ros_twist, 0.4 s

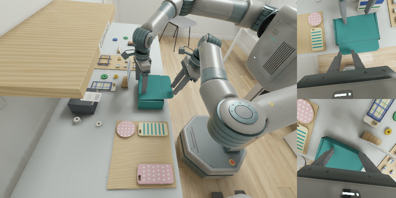R 701 -32 879, -1 2 -100, 30 -95 -2, 103. L 529 31 914, 33 1 -94, 2 -100 0, 40. Base. Camera 718 538 1410, -8 -65 -75, -100 3 8

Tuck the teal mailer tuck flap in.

right_twist: {linear: {x: 0.000, y: -0.001, z: 0.000}, angular: {x: 0.00, y: 0.00, z: 0.00}}
right_gripper: {position: 0.103}
left_twist: {linear: {x: 0.005, y: -0.109, z: -0.090}, angular: {x: -0.01, y: 0.20, z: 0.00}}
left_gripper: {position: 0.104}
cmd_vel: {linear: {x: 0.000, y: 0.000}, angular: {z: 0.000}}
